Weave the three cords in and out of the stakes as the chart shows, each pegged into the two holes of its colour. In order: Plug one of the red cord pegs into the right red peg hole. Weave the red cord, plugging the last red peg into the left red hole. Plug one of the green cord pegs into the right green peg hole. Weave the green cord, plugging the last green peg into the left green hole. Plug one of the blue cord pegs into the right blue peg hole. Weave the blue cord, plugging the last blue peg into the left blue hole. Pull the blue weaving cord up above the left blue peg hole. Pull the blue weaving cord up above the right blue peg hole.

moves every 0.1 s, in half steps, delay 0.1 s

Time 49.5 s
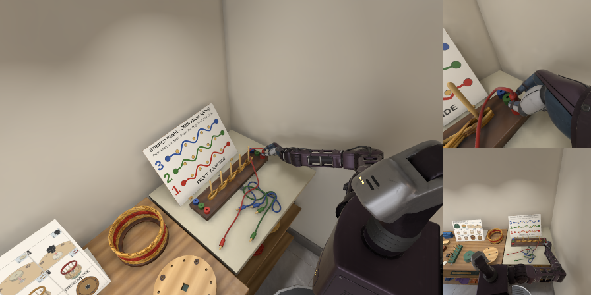C543 R535709464421558519521496598003t513530604i513552605m506538553r492537547l481535543e616660397

R499474502501492490500t501497500i500503500
R496466502501488483500t501498500i500502500
R493468502504476464500
R493476502505466447500t500497500i500499500m500499503r500498502l501499502
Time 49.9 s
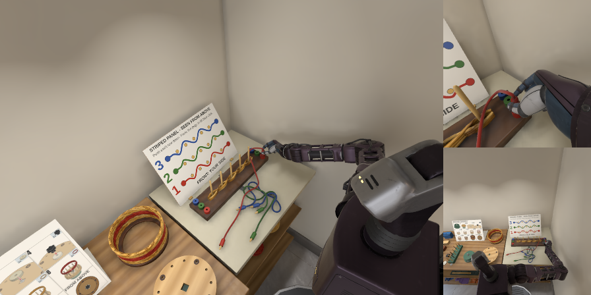C543 R535705464424564515516495599008t514527604i514555605m506538553r492537547l481535543e616653401

R496484505507460435500t499497500i499499500m500498506r500499503l500499502
R496488505508456431500i499500500m500498506r500498505l500498504
R492494501508452428500m499499506r500499503
R488498498508450425500m499500504l500500502
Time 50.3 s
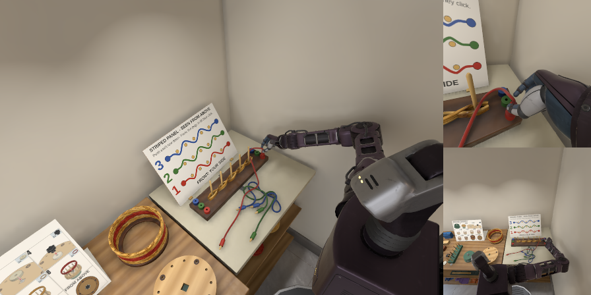C543 R535703465453588503488489599010t513524604i513555605m506536558r492535550l481534545e611640407

R487502494506454434500m500500502r500500502l501500501
R488500495503466450500m500501501l501500501
R494500498502480470500m500501501
R497500497502490486500r500500502l500500501
